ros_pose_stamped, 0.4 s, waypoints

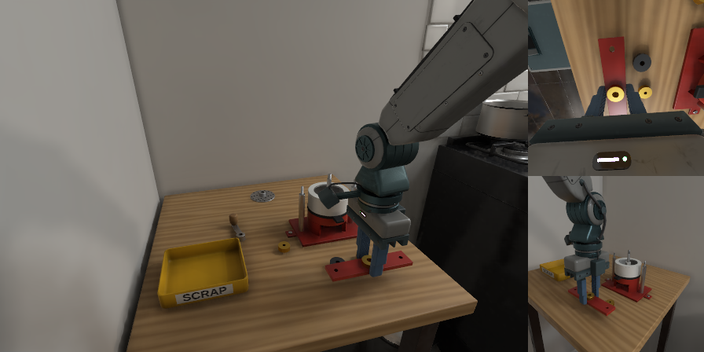R 471 -104 52, 0 -1 -100, 100 0 0, 34. Camera 123 159 407, 90 -18 -41, -22 -98 -4
pose: {position: {x: 0.4708, y: -0.1038, z: 0.0520}, orientation: {x: 0.706, y: 0.708, z: -0.004, w: 0.003}}
gripper: {position: 0.0336}

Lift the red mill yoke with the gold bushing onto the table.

pose: {position: {x: 0.4574, y: -0.1029, z: 0.0148}, orientation: {x: 0.706, y: 0.708, z: -0.005, w: 0.002}}
gripper: {position: 0.0231}
